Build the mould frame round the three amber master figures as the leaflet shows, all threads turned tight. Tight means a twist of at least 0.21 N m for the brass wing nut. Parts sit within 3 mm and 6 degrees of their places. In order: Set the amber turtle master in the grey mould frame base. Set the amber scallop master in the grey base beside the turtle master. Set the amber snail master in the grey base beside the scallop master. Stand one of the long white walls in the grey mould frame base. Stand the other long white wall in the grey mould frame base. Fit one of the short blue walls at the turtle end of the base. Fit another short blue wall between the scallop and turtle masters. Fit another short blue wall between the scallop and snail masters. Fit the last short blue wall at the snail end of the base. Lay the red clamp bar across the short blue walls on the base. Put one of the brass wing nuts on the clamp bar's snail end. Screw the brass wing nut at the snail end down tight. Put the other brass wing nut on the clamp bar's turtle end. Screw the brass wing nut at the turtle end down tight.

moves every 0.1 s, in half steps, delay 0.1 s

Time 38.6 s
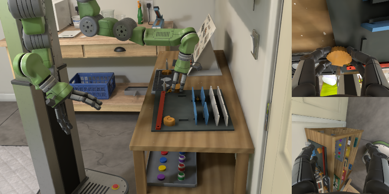C525 R434621491560580498420560499126t518426647i518574647m482574647r482426647e383607560 L527644598479598505476500403037t519522646i518470646m482471646r482533646e467574619

L497462488500498490500
L494458475498498480500t499488495i500518495m500519494r500481495
L491468463495496461500t499486494i500520494m500522493r500478494
L487482455494494442500t499484494i500523493m500524492r500475493
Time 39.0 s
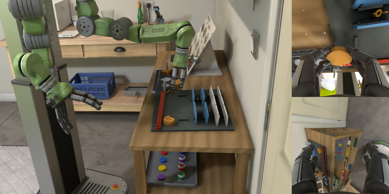C525 R434621491560580498420560499126t518426647i518574647m482574647r482426647e383607560 L527636594491600503478501403037t519522646i518470646m482471646r482533646e463573619

L487490452491494433500t499483494i500524493m500526492r500474493
L488494450488494430500
L490498451488494430500
L492504451488494430500
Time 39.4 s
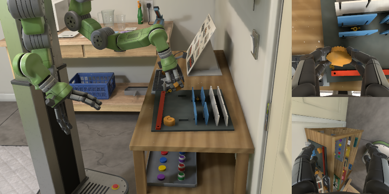C525 R433621491560580498420560499126t518426647i518574647m482574647r482426647e383607560 L526634583540591498484505401036t519522646i518470646m482471646r482533646e440585625

L494506452486494431500
L494506452484494429500
L492508451484496429500
L492510451486500433500
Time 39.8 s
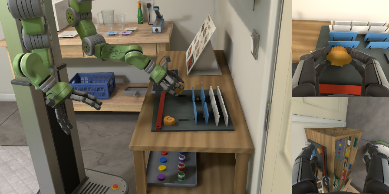C525 R434621491560580498420560499126t518426647i518574647m482574647r482426647e383607559 L526634572581558493491501400036t519522646i518470646m482471646r482532646e425595633

L494512452489500443500
L496514456490500457500
L497514465494500472500t499487495i500520494m500522493r500478494
L497512478495500486500t499490497i500516496m500518495r500482496
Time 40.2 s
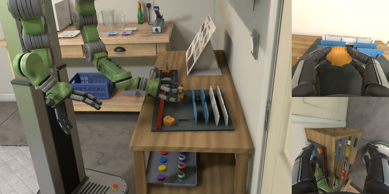C525 R434621491560580498420560499126t518426647i518574647m482574647r482426647e383607559 L525636562597524490491496400036t519522646i518470646m482471646r482532646e426603633

L499510489498502493500
L498510499
hold
L499502502
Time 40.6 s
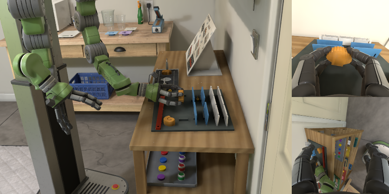C525 R434621491560580498420560499126t518426647i518574647m482574647r482426647e383607559 L525638559598519489490496401037t519523646i518470646m482471646r482533646e427604630

L499502502
hold
hold
hold
hold
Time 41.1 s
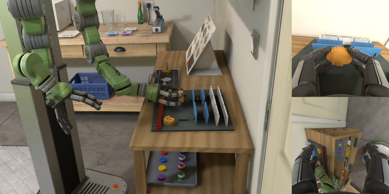C525 R434621491560580498420560499126t518426647i518574647m482574647r482426647e383607559 L525639559598519489490496401037t519523646i518470646m482471646r482533646e427605630

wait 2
L499504502
L499510502
L499512502
L499510502
L499508502498502499500
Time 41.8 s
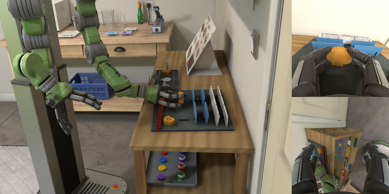C525 R434621491560580498420560499126t518426647i518574647m482574647r482426647e383607559 L525641559598519489490496401037t519523646i518470646m482471646r482533646e427605630

L499504502
hold
hold
Lt500494498i500508498m500509498r500491498
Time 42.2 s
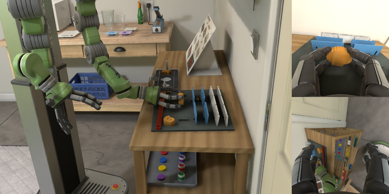C525 R433621491560580498420560499126t518426647i518574647m482574647r482426647e383607559 L525642559598519488489495401038t519523646i518469646m482470646r482533646e427605630

Lt500499500i500501500m500501500r500499500
Lt500501500i500499500m500499500r500501500
Lt500502500i500499500m500499500r500501500
Lt500502500i500498500m500498500r500502500
Lt500503500i500498500m500497500r500502500
Lt499513500i500491500m500491500r500508500
Lt499521500i500484500m500485500r500513500
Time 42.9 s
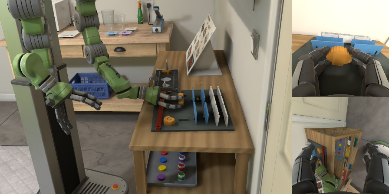C525 R433621491560580498420560499126t518426647i518574647m482574647r482426647e383607559 L525642560598519488489495401044t519526646i518466646m482468647r482536646e427605630

Lt499520500i500481500m500484500r500516500
Lt500512500i500490500r500510500
Li500498500m500495500r500504500
Li500503500m500500499r500499500
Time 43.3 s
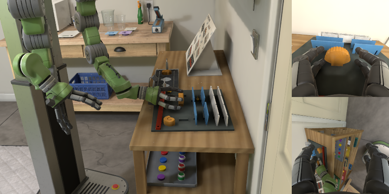C525 R434621491560580498420560499126t518426647i518574647m482574647r482426647e383607559 L525642560598519488489495401082t518547647i518449647m482452647r482550647e427605630

Lm500501500r500497500
hold
hold
L502498504501500508500
L504496505502500517500
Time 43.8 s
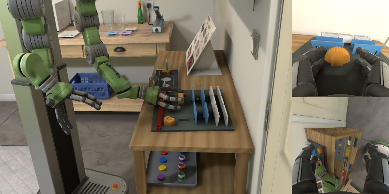C525 R434621491560580498420560499126t518426647i518574647m482574647r482426647e383607559 L525642560597520488489495401081t518548647i518452647m482452647r482548647e427605630

L505492509505498526500
L509488512506498538500
L512486507508500552500
L514486501509500563500
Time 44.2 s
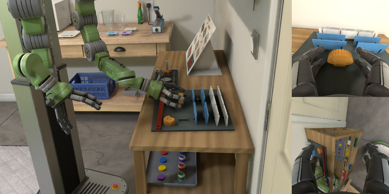C525 R433621491560580498420560499126t518426647i518574647m482574647r482426647e383607559 L527641562590542491491497400081t518548647i518452647m482452647r482548647e427602630

L514490498510500571500
L515492497511500574500
L515494497509502570500
L514496495508502565500
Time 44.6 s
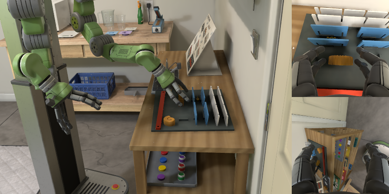C525 R433621491560580498420560499126t518426647i518574647m482574647r482426647e383607559 L530640561557582495492500400081t518548647i518452647m482452647r482548647e438592620

L511498499509500557500
L507498501507500546500
L504498501506500535500
L502500501503500525500
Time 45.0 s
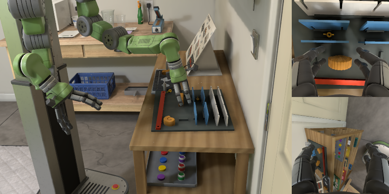C525 R434622491560580498420560499126t518426647i518574647m482574647r482426647e383607560 L531641561521598500491502400081t518548647i518452647m482452647r482548647e456581609

L500500503502500517500
L499500502501500508500
L499498502501500506500
hold
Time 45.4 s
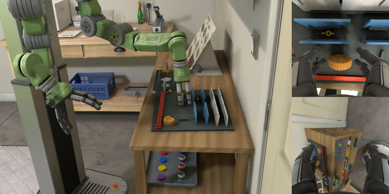C525 R434621491560580498420560499126t518426647i518574647m482574647r482426647e383607560 L531641561510599502491503400081t518548647i518452647m482452647r482548647e463577606

hold
L499500502500500500500
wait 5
Lt500496500i500506500m500505500r500494500
Lt500490500i500511500m500511500r500489500
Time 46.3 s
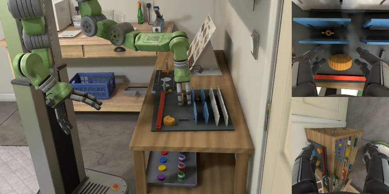C525 R434621491560580498420560499126t518426647i518574647m482574647r482426647e383607560 L531641561509600502491503400080t518548647i518452647m482452647r482548647e464576605

Lt500490500i500511500m500511500r500489500
Lt500492500i500505500m500505500r500495500
Lt500501500m500501500r500499500
Lt500497499i500506499m500508499r500492499
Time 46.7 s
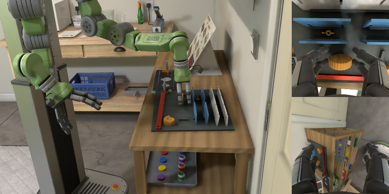C525 R434621491560580498420560499126t518426647i518574647m482574647r482426647e383607560 L531641561509600502491503400060t518538647i518462647m482460647r482540647e464576605

Lt500496499i500508499m500510499r500490499
Lt500494499i500509499m500511499r500489499
Lt500496500
Lt500502501i500495501m500503500r500497500
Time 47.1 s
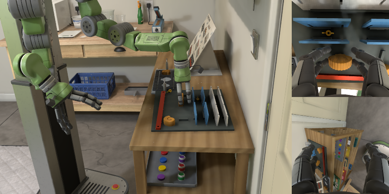C525 R434621491560580498420560499126t518426647i518574647m482574647r482426647e383607560 L531641561509600502491503400049t518534646i518469646m482461647r482539647e464576605

hold
Lm500504500r500496500
Lm500505500r500495500
hold
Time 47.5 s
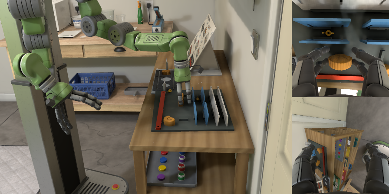C525 R434621491560580498420560499126t518426647i518574647m482574647r482426647e383607560 L531641561509600502491503400057t518536647i518464647m482461647r482539647e464576605

Lm500506500r500494500
Lt500499500i500502500m500503500r500497500
Lt500494499i500509499m500509499r500491499
Lt500493499i500510499m500510499r500490499
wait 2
Lt500503501i500495501m500506500r500494500
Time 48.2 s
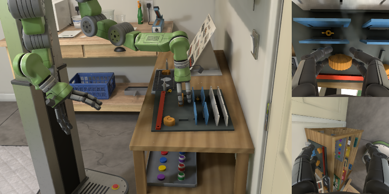C525 R434621491560580498420560499126t518426647i518574647m482574647r482426647e383607560 L531641561509600502491503400041t518530646i518473646m482461647r482539647e464576605

L499498502500500497500i500494501m500507500r500492500
L496498502499500492500m500509500r500491500
L490498503498500483500m500510499r500490499
L485496503497500475500m500511499r500489499
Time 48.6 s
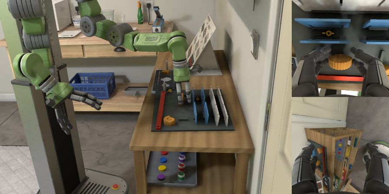C525 R434622491560580498420560499126t518426647i518574647m482574647r482426647e383607560 L531640561513599502491503400049t518533647i518468647m482461647r482539647e462577606

L480496502497500465500m500512498r500488498
L476496504497500458500m500513498r500487498
L474498505496500454500m500514498r500486498
L475500503495500451500m500515498r500485498
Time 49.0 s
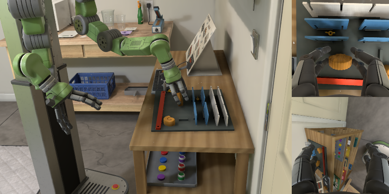C525 R433621491560580498420560499126t518426647i518574647m482574647r482426647e383607560 L528639561539592499492503400049t518533647i518468647m482462647r482539647e449585612

L478502503497500455500m500516498r500484498
L479504504497500462500m500517497r500483497
L482504504496500466500m500518497r500482497
L486504502498500473500r500481497
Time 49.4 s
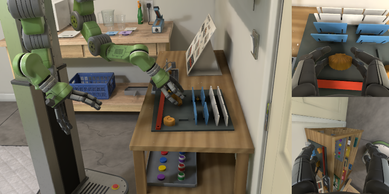C525 R433621491560580498420560499126t518426647i518574647m482574647r482426647e383607559 L524639561566575497493502400049t518533647i518468647m482462647r482539647e435592622

L489504501498500480500m500519496r500480496
L492504501497500488500m500520496r500479496
L493502502499500494500m500521496r500478496
Lm500522496r500477496
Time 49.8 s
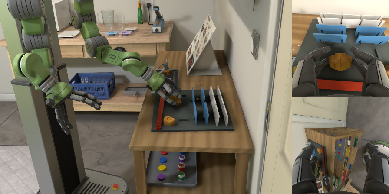C525 R433621491560580498420560499126t518426647i518574647m482574647r482426647e383607559 L522639561575566496493502400049t518533647i518468647m482462647r482538647e430595626

Lm500522495r500477495
Lm500523495r500476495
Lm500524495r500475494
L499502502500500497500m500525495
L493506502501500493500m500526494r500474494
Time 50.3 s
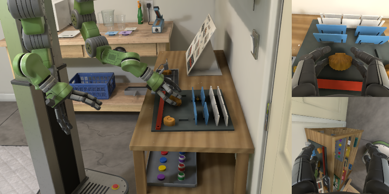C525 R433621491560580498420560499126t518426647i518574647m482574647r482426647e383607559 L522639561575566496493502400049t518533647i518468647m482463647r482538647e430595627

L486510502499500489500r500473493
L483514502498502483500m500527494r500472493
L485518503498502483500m500528493r500472493
L488514503499500484500m500505499r500495499
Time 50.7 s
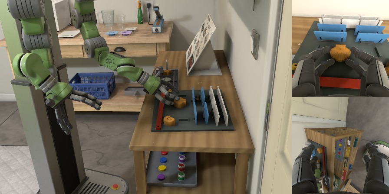C525 R433621491560580498420560499126t518426647i518574647m482574647r482426647e383607559 L519641562581558495493502400049t518533647i518468647m482482643r482517642e428597629

L490510503499500489500m500486504r500515505
L494506501499500492500m500481506r500520506
L497504500m500485504r500516504
Lm500492501
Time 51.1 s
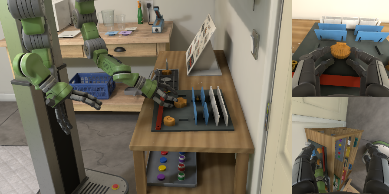C525 R433621491560580498420560499126t518426647i518574647m482574647r482426647e383607559 L518643562586552495493502400049t518533647i518468647m482473646r482527646e426599631

Lm500495500
Lm500495500
hold
L500496503500500503500t500505500i500495500m500491500r500505500
L500490503501500506500t500508500i500491500m500486500r500509500
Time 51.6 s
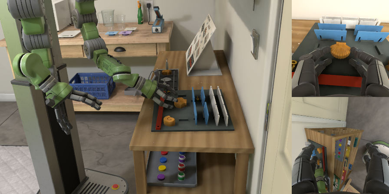C525 R433621491560580498420560499126t518426647i518574647m482574647r482426647e383607559 L518643562586551495493502400049t518533647i518468647m482468646r482532647e427599631

L506484502501500516500t500508500m500489500
L512482501502500527500m500496500
L516482499505502539500m500501500
L518484499505502552500
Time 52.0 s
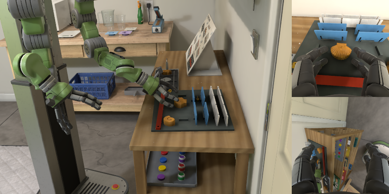C525 R433621491560580498420560499126t518426647i518574647m482574647r482426647e383607559 L519641562579561496493502400066t518541647i518460647m482456646r482540647e428597629

L521486499505502559500
L524490498505504562500
L524494498505504562500
L523498500505504559500
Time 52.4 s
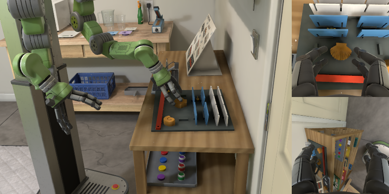C525 R433621491560580498420560499126t518426647i518574647m482574647r482426647e383607559 L523639562547588497490503401067t518542647i518459647m482458646r482541647e440589618

L517504501504504554500
L512508501503502545500
L506512502501502531500
L500518503501500516500
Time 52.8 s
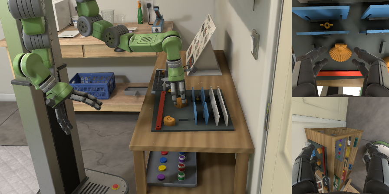C525 R434622491560580498420560499126t518426647i518574647m482574647r482426647e383607560 L526641561508600500486501401067t518542647i518459647m482458646r482541647e459578608

L498520503501500506500
L499514502
hold
hold
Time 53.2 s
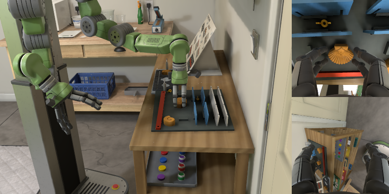C525 R434621491560580498420560499126t518426647i518574647m482574647r482426647e383607560 L526645561500600500486500401067t518542647i518459647m482458646r482541647e463577606

L499500502
hold
hold
Lt500495500i500505500m500505500r500495500
hold
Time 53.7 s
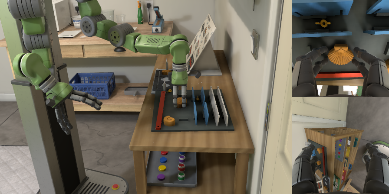C525 R434621491560580498420560499126t518426647i518574647m482574647r482426647e383607560 L526645561500600500486500401067t518542647i518459647m482458646r482541647e463578606

Lt500495500i500505500m500505500r500495500
Lt500495500i500505500m500505500r500495500
Lt500495500i500505500m500505500r500495500
Lt500495500i500505500m500505500r500495500
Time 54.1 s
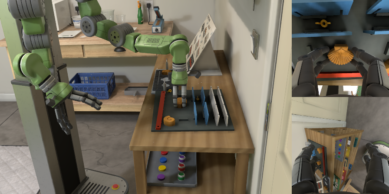C525 R434621491560580498420560499126t518426647i518574647m482574647r482426647e383607560 L526645561500600500486500401056t518536647i518464647m482463647r482536647e463578606

Lt500494500i500505500m500505500r500495500
Lt500494500i500505500m500505500r500495500
Lt500494500i500505500m500505500r500494500
Lt500496499i500506499m500506499r500494499
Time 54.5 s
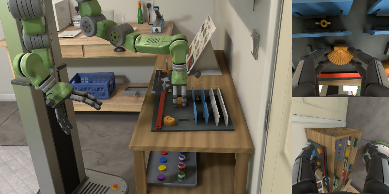C525 R434621491560580498420560499126t518426647i518574647m482574647r482426647e383607560 L526645561500600500486500401045t518530647i518469647m482468647r482531647e463578606

Lt500490497i500516496m500516496r500484496
Lt500483494i500525491m500526491r500474491
Lt500482494i500526491m500528491r500472490
Lr500471490
